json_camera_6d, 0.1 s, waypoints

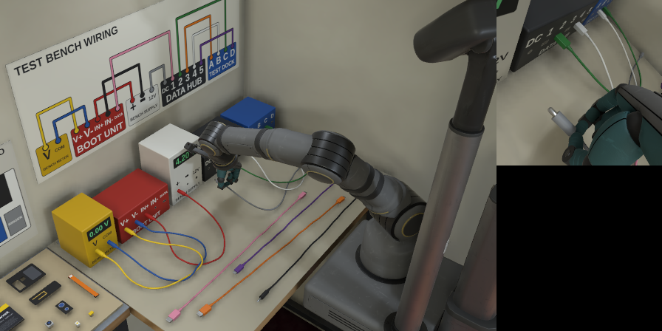R -59 59 1466, -19 85 50, 58 -31 75, 0, tips 15 34 90, 16 45 91, 5 37 53. Base. Camera 995, 2 -80 -61
{"arm": {"position": [-0.059, 0.059, 1.466], "rotation": [-0.789, -0.434, 0.435, 0.583, -0.307, 0.752], "gripper": 0.000, "thumb": [0.015, 0.034, 0.090], "index": [0.016, 0.045, 0.091], "middle": [0.005, 0.037, 0.053]}, "base": [0.000, 0.000, 0.000]}

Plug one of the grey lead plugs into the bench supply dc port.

{"arm": {"position": [-0.059, 0.058, 1.470], "rotation": [-0.762, -0.452, 0.463, 0.616, -0.286, 0.734], "gripper": 0.000, "thumb": [0.019, 0.055, 0.073], "index": [0.021, 0.025, 0.075], "middle": [0.005, 0.037, 0.053]}, "base": [0.000, -0.001, 0.000]}
